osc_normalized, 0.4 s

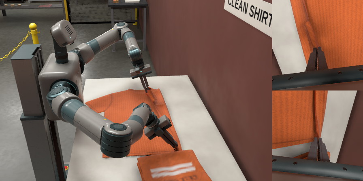R 600 -285 845, 62 0 -78, 78 0 62, 4. L 520 203 891, 29 0 -96, -96 0 -29, 4. Base. Camera 333 -1327 1733, 7 87 -48, 100 -8 -1

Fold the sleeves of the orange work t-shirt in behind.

[-0.029, 0.000, -0.042, 0.002, -0.161, -0.001, 1.00, -0.100, -0.006, -0.186, 0.006, -0.078, 0.002, 0.92, 0.000, 0.000, 0.000]
